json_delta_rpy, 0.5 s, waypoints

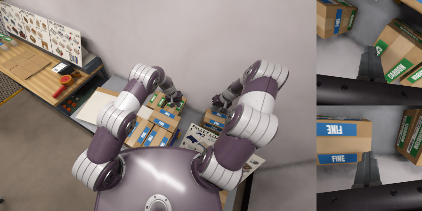R 434 -359 268, 4 17 -98, 19 97 17, 0. L 472 -140 262, -5 -43 -90, 20 88 -43, 0. Base. Head 0 58. Camera 13 -3 995, 53 0 -85, 0 -100 0

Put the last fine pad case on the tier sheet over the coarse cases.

{"right": {"position": {"x": 14.2, "y": -50.7, "z": -31.4}, "rotation": {"roll": -0.2, "pitch": -0.1, "yaw": 1.7}}, "left": {"position": {"x": 8.9, "y": -42.9, "z": -30.7}, "rotation": {"roll": -1.7, "pitch": 2.3, "yaw": 1.6}}, "head": {"pan": -0.1, "tilt": 0.0}}
